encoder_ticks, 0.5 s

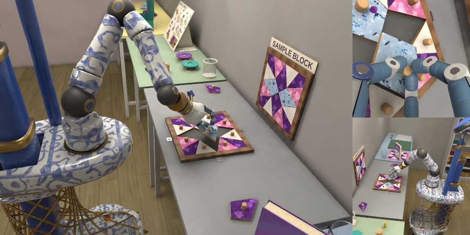R joints -44 38 -69 138 120 53 -63, 533 -47 80, 71 13 -69, 49 -80 36, 10, tips 0 -15 146, 8 4 144, -13 8 146. Torso joints 499. Base. Camera 166 -861 685, 23 81 -55, 97 -26 2
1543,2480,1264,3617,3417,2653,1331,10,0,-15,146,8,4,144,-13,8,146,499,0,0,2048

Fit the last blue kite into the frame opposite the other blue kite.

1607,2540,1310,3609,3466,2705,1292,0,0,-10,144,7,4,143,-9,2,143,499,0,0,2048
